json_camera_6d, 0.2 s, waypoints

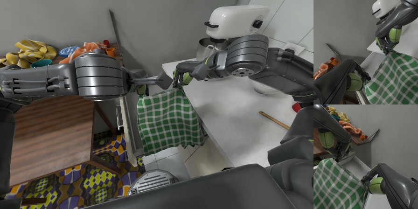R 84 -70 415, -18 54 82, -52 -77 38, 0, tips 11 53 121, 23 55 127, 4 66 125, -12 53 120, -27 56 109. L -43 -38 390, 11 49 87, -10 87 -48, 0, tips 10 -55 118, 22 -48 125, 5 -69 124, -13 -55 122, -28 -56 109. Base. Head -12 50. Camera 1347, 0 -64 -77
{"right": {"position": [0.084, -0.070, 0.415], "rotation": [-0.837, 0.355, -0.416, -0.516, -0.766, 0.384], "gripper": 0.000, "thumb": [0.011, 0.053, 0.121], "index": [0.023, 0.055, 0.127], "middle": [0.004, 0.066, 0.125], "ring": [-0.012, 0.053, 0.120], "little": [-0.027, 0.056, 0.109]}, "left": {"position": [-0.043, -0.038, 0.390], "rotation": [0.988, 0.035, -0.150, -0.103, 0.872, -0.478], "gripper": 0.000, "thumb": [0.010, -0.055, 0.118], "index": [0.022, -0.048, 0.125], "middle": [0.005, -0.069, 0.124], "ring": [-0.013, -0.055, 0.122], "little": [-0.028, -0.056, 0.109]}, "base": [0.000, 0.000, 0.000], "head": [-0.208, 0.873]}

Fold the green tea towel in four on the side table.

{"right": {"position": [0.084, -0.070, 0.416], "rotation": [-0.843, 0.354, -0.406, -0.508, -0.773, 0.380], "gripper": 0.000, "thumb": [0.019, 0.074, 0.109], "index": [0.019, 0.032, 0.117], "middle": [0.005, 0.061, 0.123], "ring": [-0.012, 0.053, 0.120], "little": [-0.027, 0.056, 0.109]}, "left": {"position": [-0.044, -0.038, 0.391], "rotation": [0.990, 0.028, -0.141, -0.093, 0.872, -0.481], "gripper": 0.000, "thumb": [0.019, -0.069, 0.109], "index": [0.019, -0.031, 0.117], "middle": [0.005, -0.066, 0.122], "ring": [-0.013, -0.055, 0.121], "little": [-0.028, -0.057, 0.109]}, "base": [-0.001, 0.000, 0.000], "head": [-0.208, 0.872]}
